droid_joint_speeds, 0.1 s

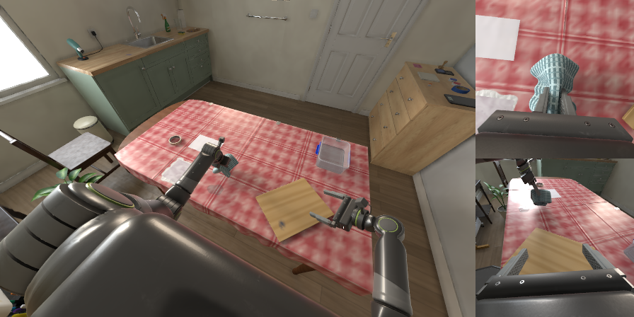R joints 12 14 88 69 -75 100, 530 -139 177, 30 81 -50, 95 -26 15, 110. L joints 16 20 82 18 -72 3, 582 352 103, 43 1 -90, 2 -100 0, 21. Torso joints 833. Camera 125 35 790, 58 29 -76, 45 -89 0

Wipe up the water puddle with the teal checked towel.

[0.01, 0.00, -0.02, 0.00, 0.00, -0.01, 0.00, -0.50, -0.01, 0.64, -0.06, -0.27, 0.24, 0.89, 0.000]
